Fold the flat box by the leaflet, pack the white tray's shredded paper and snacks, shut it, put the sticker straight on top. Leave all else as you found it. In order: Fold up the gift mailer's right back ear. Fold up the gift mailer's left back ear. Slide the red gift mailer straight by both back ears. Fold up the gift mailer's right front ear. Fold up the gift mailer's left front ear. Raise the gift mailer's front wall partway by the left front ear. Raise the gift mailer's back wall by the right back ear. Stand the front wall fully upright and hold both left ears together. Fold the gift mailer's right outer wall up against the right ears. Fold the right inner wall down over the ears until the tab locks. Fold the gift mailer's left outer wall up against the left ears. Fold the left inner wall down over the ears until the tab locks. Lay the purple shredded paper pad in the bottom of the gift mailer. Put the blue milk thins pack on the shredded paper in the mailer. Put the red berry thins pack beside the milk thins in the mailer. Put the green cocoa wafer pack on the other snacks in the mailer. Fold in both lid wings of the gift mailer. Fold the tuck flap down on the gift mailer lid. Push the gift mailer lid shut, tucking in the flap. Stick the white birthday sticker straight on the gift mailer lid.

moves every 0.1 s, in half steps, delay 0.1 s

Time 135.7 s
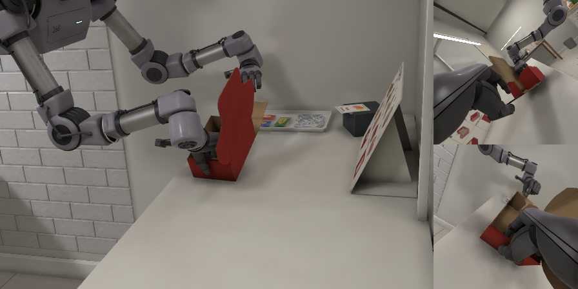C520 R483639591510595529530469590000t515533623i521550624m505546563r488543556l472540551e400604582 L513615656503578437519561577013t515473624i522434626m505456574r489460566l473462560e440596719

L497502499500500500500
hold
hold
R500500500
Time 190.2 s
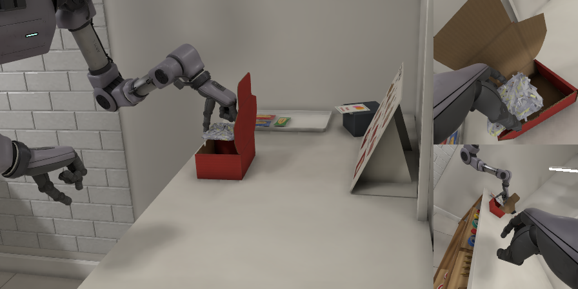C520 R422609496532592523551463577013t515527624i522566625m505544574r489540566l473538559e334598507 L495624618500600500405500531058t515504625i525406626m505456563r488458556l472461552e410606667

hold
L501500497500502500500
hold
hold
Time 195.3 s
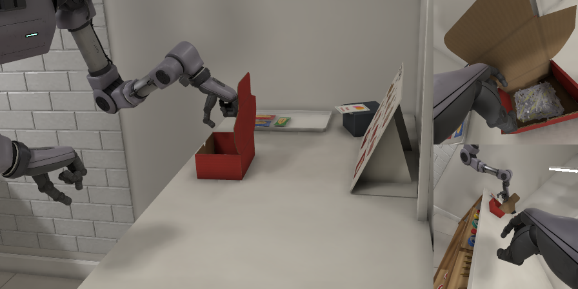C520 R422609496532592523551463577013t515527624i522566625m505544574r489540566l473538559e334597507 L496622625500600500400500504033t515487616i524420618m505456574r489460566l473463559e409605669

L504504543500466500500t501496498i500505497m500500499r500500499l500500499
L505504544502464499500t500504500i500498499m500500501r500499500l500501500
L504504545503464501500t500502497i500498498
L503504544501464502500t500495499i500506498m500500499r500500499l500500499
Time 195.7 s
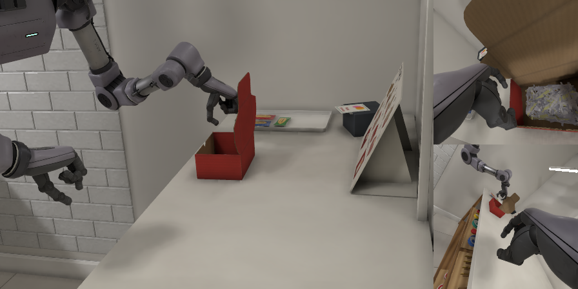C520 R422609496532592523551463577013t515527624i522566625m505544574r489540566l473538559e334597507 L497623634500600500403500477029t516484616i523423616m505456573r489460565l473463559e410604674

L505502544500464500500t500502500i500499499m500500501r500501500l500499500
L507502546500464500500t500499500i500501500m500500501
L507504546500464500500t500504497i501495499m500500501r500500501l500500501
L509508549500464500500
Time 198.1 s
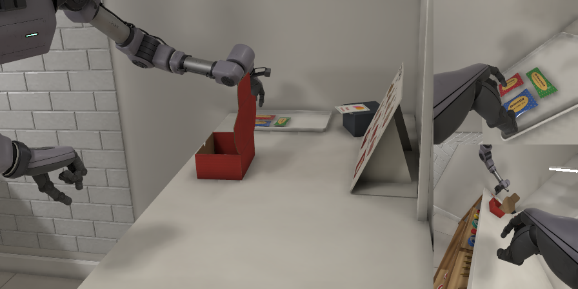C520 R422609496532592523551463577013t515527624i522566625m505544574r489540566l473538559e334597507 L521637701500600500474500403035t516488613i524419614m505457575r489460566l473462560e434580696

L499534498
L501520502
L501518502
L499512498
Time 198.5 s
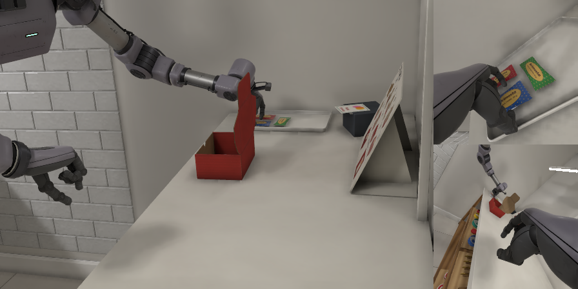C520 R422609496532592523551463577013t515527624i522566625m505544574r489540566l473538559e334597507 L521646701500600500474500403035t516488613i524419614m505457575r489460566l473462560e433586690

hold
Lt500499500
hold
Lt500498498i500502498
L499506498t501495496i500505496
L499508498i500505497
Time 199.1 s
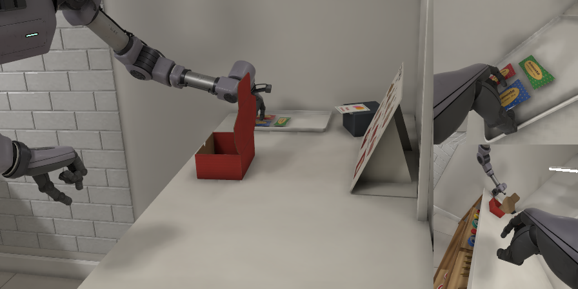C520 R422609496532592523551463577013t515527624i522566625m505544574r489540566l473538559e334597507 L521648701500600500474500403031t515486611i524422611m505457575r489460566l473462560e433586689

L499508498t500496498i499504498
L497510499t500501500i500499500
Lt500499501i500502500m500500498r500500499l500500499
L496508498t501498501m500500497r500500497l500500497
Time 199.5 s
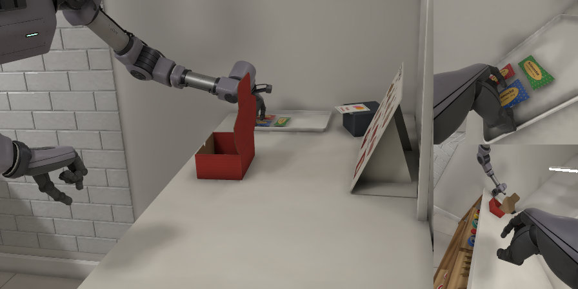C520 R423609496532592523551463577013t515527624i522566625m505544574r489540566l473538559e334597507 L521648701500600499474500403029t515485609i524424610m505456574r489460566l473462559e433586689

L496500498t501496499i500503499m500500497
L496492498i500503499m500500497r500500497
L496486498m500500497r500500497l500500498
L500480500m500500497l500500498
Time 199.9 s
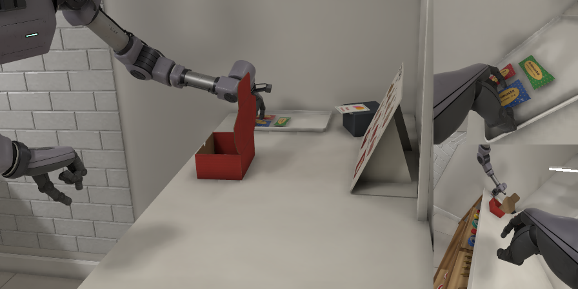C520 R422609495532592523551463577013t515527624i522566625m505544574r489540566l473538559e334598507 L521647700500600500474500403028t515484609i524424610m505456570r489460562l473462556e433586690

L501470502t501495499i500504499m500500497r500499498
L500462500r500499498l500499498
L500458500
L500460500
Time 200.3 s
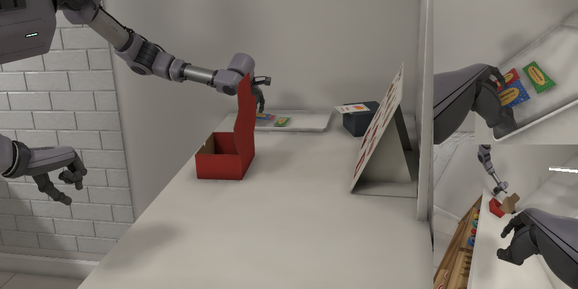C520 R422609496532592523551463577013t515527624i522566625m505544574r489540566l473538559e334597507 L521640700500600500474500403028t515483609i524424610m505456567r488459560l473462554e433583693

L500476500
L500492500
hold
hold
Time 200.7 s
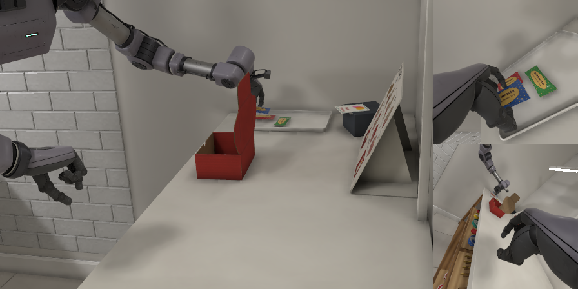C520 R422609495532592523551463577013t515527624i522566625m505544574r489540566l473538559e334597507 L521636700500600500474500403027t515483609i524424610m505456567r488459559l473461553e434580697

L482496462500514500500
L463492419500528500500
L454492401500534500500
L454490401498534501500
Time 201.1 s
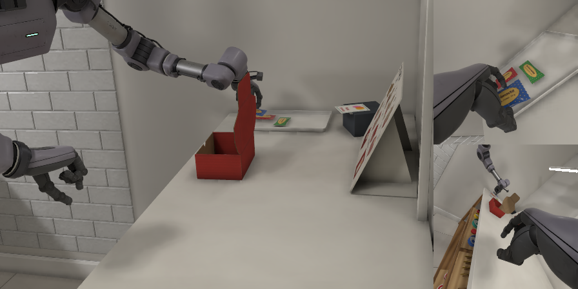C520 R422609496532592523551463577013t515527624i522566625m505544574r489540566l473538559e334597507 L516635690500600501462501408027t515483609i524424610m505456567r488459559l473461553e430581698

L457484403498534501500
L457478403500532500500
L457472403500532500500
L459468405498530501500
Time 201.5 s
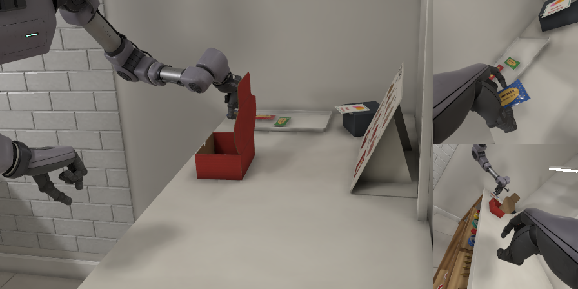C520 R422609496532592523551463577013t515527624i522566625m505544574r489540566l473538559e334598507 L506631669501600501441501419027t515483609i524424610m505456567r488459559l473461553e422588695

L464470406498526501500
L469476406498520501500
L473482398500516500500
L479488396500510500500
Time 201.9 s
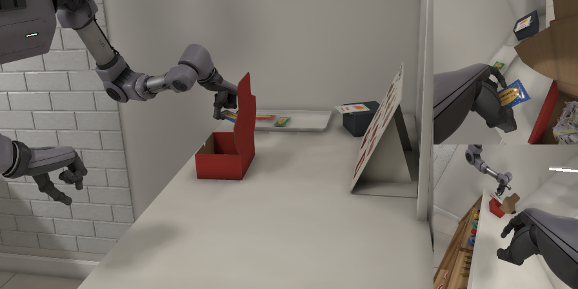C520 R422609496532592523551463577013t515527624i522566625m505544574r489540566l473538559e334598507 L498625649500600500427500431027t515483609i524424610m505456567r488459559l473461553e416600679

L481494392
L484498393
L486498392
L487502398
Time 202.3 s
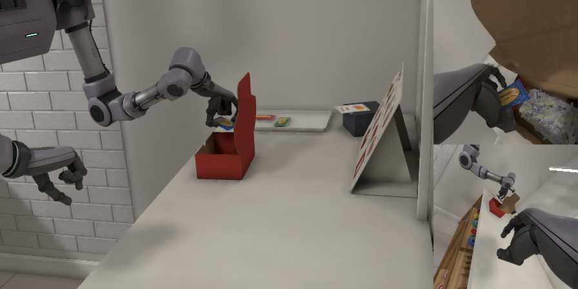C520 R422609495532592523551463577013t515527624i522566625m505544574r489540566l473538559e334598507 L494623623500600500425500433027t515483609i524424610m505456567r488459559l473461553e408609639

L491518415
L495540434
L501568461
L504586485
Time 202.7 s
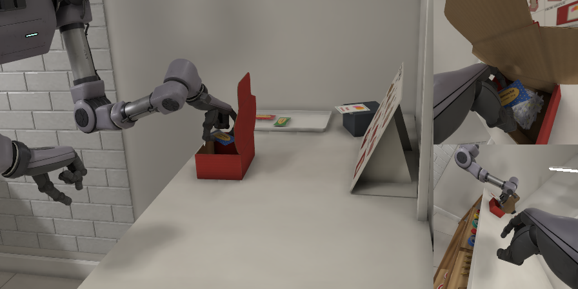C520 R422609495532592523551463577013t515527624i522566625m505544574r489540566l473538559e334598507 L493631609500600500425500433027t515483609i524425610m505456567r488459559l473461553e403608625

L503574498
L501548502
L501532502
L503526501
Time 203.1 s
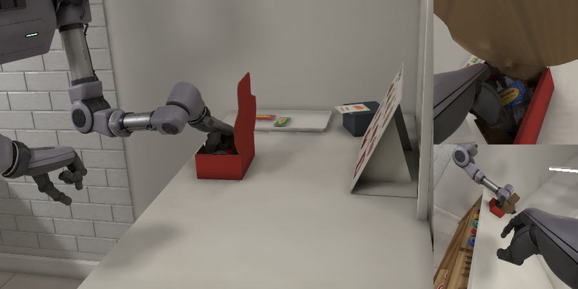C520 R422609495532592523551463577013t515527624i522566625m505544574r489540566l473538559e334597507 L493643608500600500425500434027t515483609i524425610m505456567r488459559l473461553e402609627

L501516502
hold
hold
hold
Lt500498500i500502500
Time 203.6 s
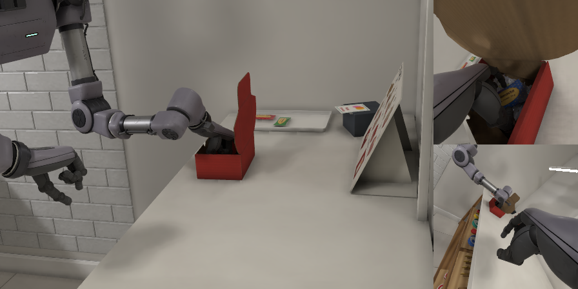C520 R422609496532592523551463577013t515527624i522566625m505544574r489540566l473538559e334597507 L493645608500600500425500434027t515483609i524424610m505456567r488459559l473461553e402609628

Lt500499500i500501500
Lt500501500i500499500
hold
Lt500502500i500499500
Lt500503500i500498501m500500501r500500501l500500501
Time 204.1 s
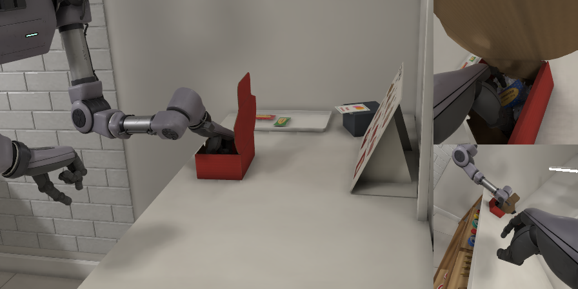C520 R422609496532592523551463577013t515527624i522566625m505544574r489540566l473538559e334597507 L493645609500600500425500434029t515484609i524423610m505456567r488459559l473461553e402609628

Lt500504504i500495505m500500504r500501503l500501503
Li500496504m500500505r500501505l500501504
Lm500500505r500501505l500501504
Ll500500503
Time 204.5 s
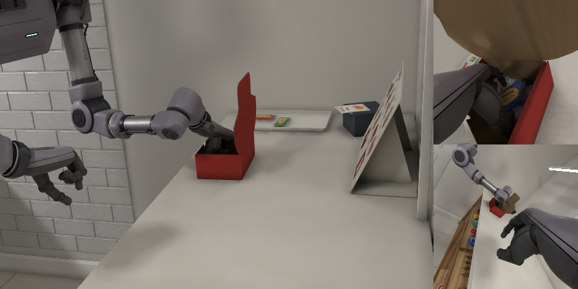C520 R422609496532592523551463577013t515527624i522566625m505544574r489540566l473538559e334597507 L493645609500600500425500434035t515488612i524419614m505457571r489460563l473462557e402609628

L499498498m500500502r500500502
L499496498
L500492500
L501486502
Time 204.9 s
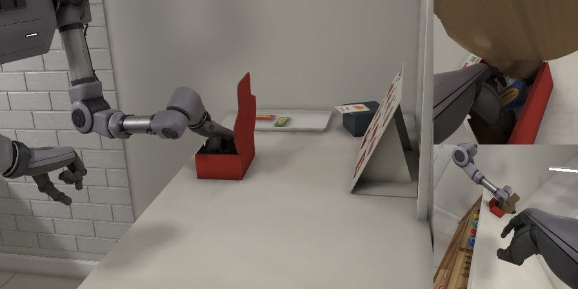C520 R422609496532592523551463577013t515527624i522566625m505544574r489540566l473538559e334597507 L493645608500600500425500433035t515488613i524419614m505457574r489460566l473462559e402609627

L500468500
L497442499
L497444499
L498468501
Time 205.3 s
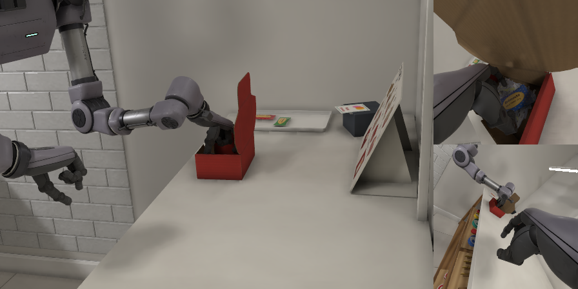C520 R422609496532592523551463577013t515527624i522566625m505544574r489540566l473538559e334597507 L493636608501600500425500434035t515488613i524419614m505457574r489460566l473462559e402608626

hold
hold
hold
L501462504
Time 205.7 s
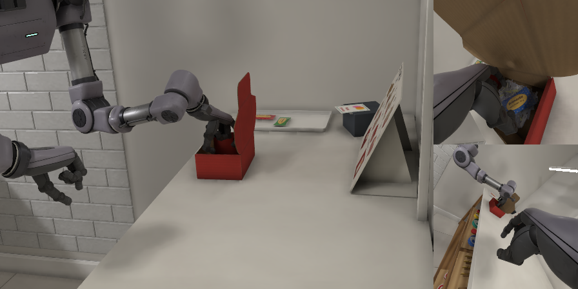C520 R422609496532592523551463577013t515527624i522566625m505544574r489540566l473538559e334597507 L493634609500600500425500434035t515488613i524419614m505457574r489460566l473462559e403608625

L499428517
L505436547
L509470578
L510494599
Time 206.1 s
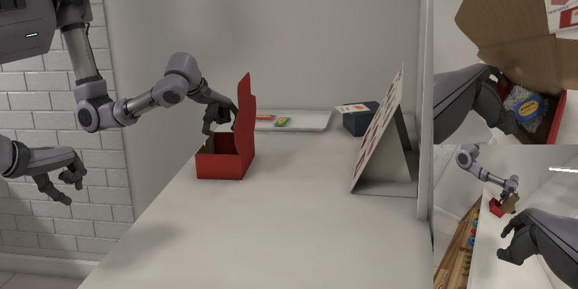C520 R422609495532592523551463577013t515527624i522566625m505544574r489540566l473538559e334597507 L493623615501600500425500434035t515488613i524419614m505457574r489460566l473462559e406608628

L513502609
L515506610
L516506607501498502500
L519510605501494502500
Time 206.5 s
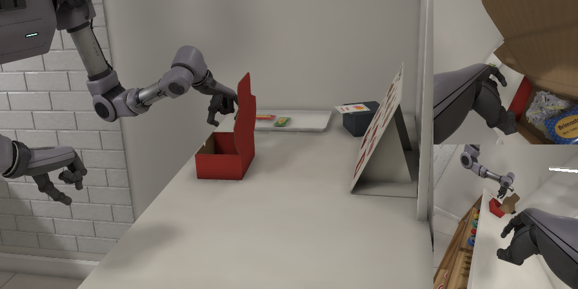C520 R422609496532592523551463577013t515527624i522566625m505544574r489540566l473538559e334597507 L496624638500600500425500433035t515488613i524419614m505457574r489460566l473462559e411608655

L524512604500492500500
L529516601500488500500
L531520602500484500500
L535524597500482500500
